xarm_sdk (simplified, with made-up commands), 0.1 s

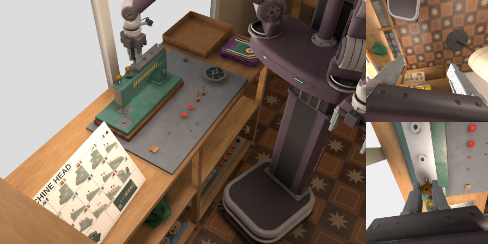R 482 -492 279, 1 -1 -100, -34 94 -1, 24. L 294 359 432, 0 0 -100, 0 100 0, 94. Base. Camera 1072 623 1230, -41 -55 -73, -80 60 -1
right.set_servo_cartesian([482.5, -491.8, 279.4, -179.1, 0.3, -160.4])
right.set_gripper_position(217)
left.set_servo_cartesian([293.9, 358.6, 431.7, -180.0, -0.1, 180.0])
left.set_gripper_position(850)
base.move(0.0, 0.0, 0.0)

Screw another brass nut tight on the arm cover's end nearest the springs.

right.set_servo_cartesian([480.5, -492.5, 275.5, -179.2, 0.2, -160.4])
right.set_gripper_position(0)
left.set_servo_cartesian([294.0, 358.8, 431.7, -180.0, -0.1, 180.0])
base.move(0.1, 0.0, 0.0)
